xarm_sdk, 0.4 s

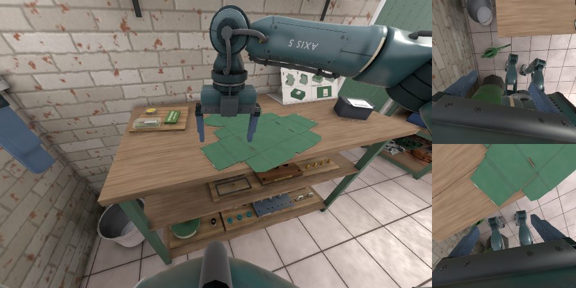R 416 -26 141, 0 0 -100, 0 -100 0, 110. L 234 264 235, 0 0 -100, 0 -100 0, 110. Base. Head 0 38. Camera 116 0 351, 79 0 -62, 0 -100 0
right.set_servo_cartesian([415.5, -25.6, 141.1, -180.0, 0.0, 0.0])
right.set_gripper_position(850)
left.set_servo_cartesian([234.0, 263.7, 234.6, 180.0, 0.0, 0.0])
left.set_gripper_position(850)
base.move(0.0, 0.0, 0.0)
head.move(-0.1, 38.0)

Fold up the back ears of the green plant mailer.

right.set_servo_cartesian([415.5, -25.9, 141.1, -180.0, 0.0, 0.0])
left.set_servo_cartesian([234.0, 263.5, 234.7, 180.0, 0.0, 0.0])
base.move(2.9, -14.0, 0.8)
